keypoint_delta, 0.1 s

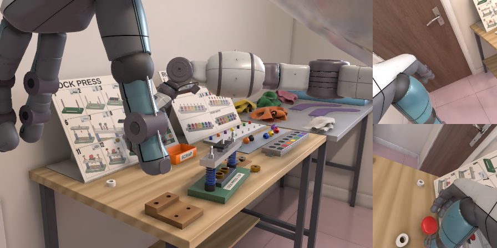R -109 325 989, 0 100 0, -88 0 -48, 52, tips 21 22 154, 34 94 154, 10 94 155. L -86 81 269, 0 100 0, 88 0 -47, 119, tips 22 14 152, 30 -130 154, 6 -130 154. Base. Camera 387, 0 24 97, 100 -2 0

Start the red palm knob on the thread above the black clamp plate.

R493511496t500500500i500500500m500500500 B500500500
